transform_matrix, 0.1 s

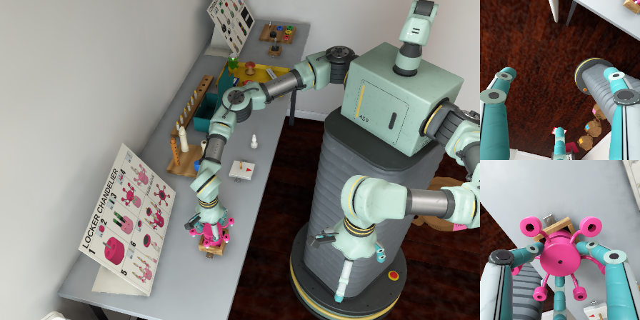R 619 -196 87, 0 0 -100, -37 -93 0, 58, tips 0 -36 146, 32 18 146, -33 19 146. L 556 259 401, 0 0 -100, 0 -100 0, 142, tips 0 82 147, 71 -41 147, -71 -41 147. Base. Camera 1022 478 1236, -43 -54 -72, -77 64 -2
right matrix: 0.929 -0.371 -0.002 0.619 -0.371 -0.929 0.004 -0.196 -0.004 -0.003 -1.000 0.087; gripper: 0.058; thumb: 0.000 -0.036 0.146; index: 0.032 0.018 0.146; middle: -0.033 0.019 0.146
left matrix: 1.000 0.000 -0.002 0.556 0.000 -1.000 -0.001 0.259 -0.002 0.001 -1.000 0.401; gripper: 0.142; thumb: 0.000 0.082 0.147; index: 0.071 -0.041 0.147; middle: -0.071 -0.041 0.147
base: 0.000 0.000 0.000

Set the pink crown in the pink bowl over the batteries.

right matrix: 0.929 -0.371 -0.002 0.620 -0.371 -0.929 0.004 -0.196 -0.003 -0.003 -1.000 0.080; gripper: 0.043; thumb: 0.000 -0.025 0.143; index: 0.019 0.010 0.142; middle: -0.020 0.010 0.141
left matrix: 1.000 0.000 -0.002 0.556 0.000 -1.000 0.000 0.259 -0.002 0.000 -1.000 0.401
